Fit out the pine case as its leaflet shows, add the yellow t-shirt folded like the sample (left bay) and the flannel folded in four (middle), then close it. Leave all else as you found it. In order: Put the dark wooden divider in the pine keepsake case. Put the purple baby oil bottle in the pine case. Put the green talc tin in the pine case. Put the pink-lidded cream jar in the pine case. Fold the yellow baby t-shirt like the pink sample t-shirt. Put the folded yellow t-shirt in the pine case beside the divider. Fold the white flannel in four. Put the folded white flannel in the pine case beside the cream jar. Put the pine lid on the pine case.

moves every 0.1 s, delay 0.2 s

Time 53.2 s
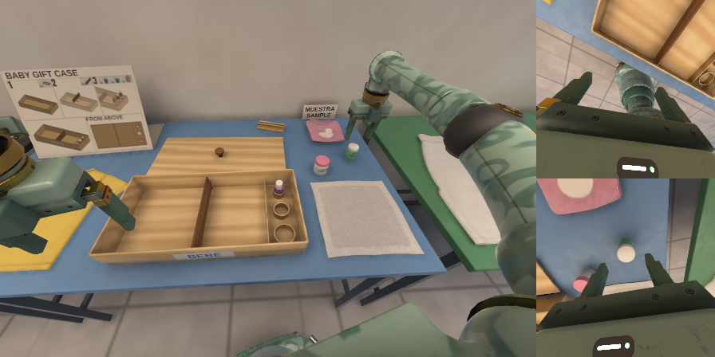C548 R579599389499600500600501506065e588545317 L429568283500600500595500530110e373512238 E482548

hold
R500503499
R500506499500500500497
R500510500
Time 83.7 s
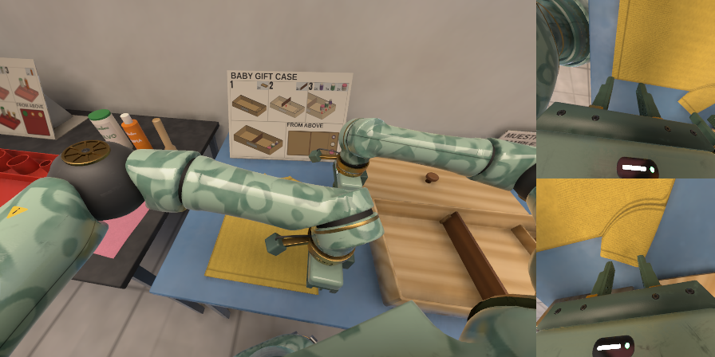C548 R548612331500600500516500599041e612554299 L523608281500600499517501598040e452542287 E482548

R500506500 L500515501
R500502499 L500508500
hold
R500500499
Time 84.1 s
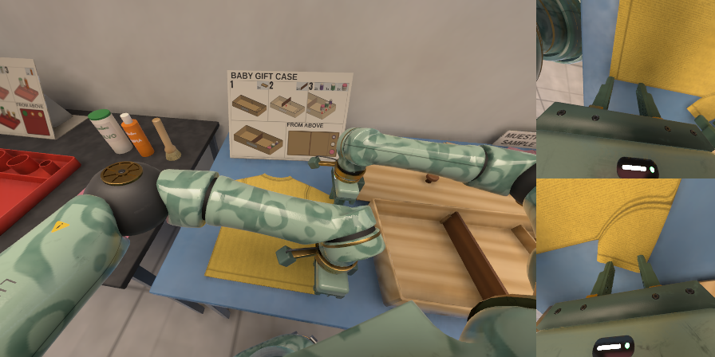C548 R549617331500600500516500599041e612556298 L526617281500600500516500599040e456548286 E482548

hold
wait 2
R500500500 L500500500
R500502500 L499502500
R500503500 L499504499
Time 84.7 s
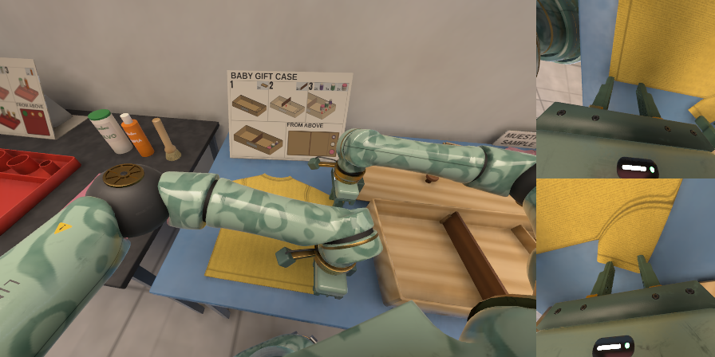C548 R548618331500600500516500599041e612556298 L526618281500600500516500599040e456548286 E482548

R500504499 L499505499
R500506500 L499506500
R500507500 L499506500
R500506500 L499506500
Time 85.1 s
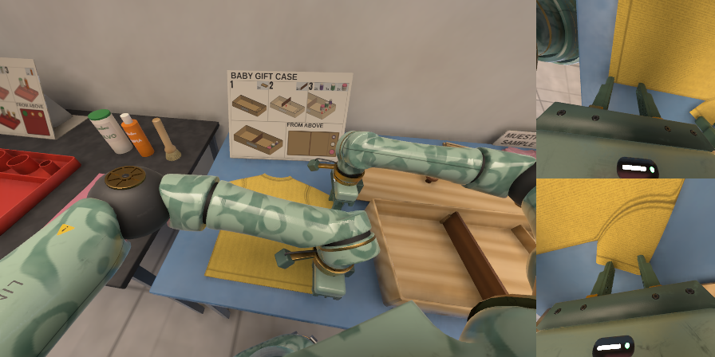C548 R549619331500600500516500599041e612557298 L526620281500600500516500599040e455549286 E482548

R500505500500500500497 L499505500
R500504500500500500490 L499504500
R500505500
R501505499500500500509 L500501500
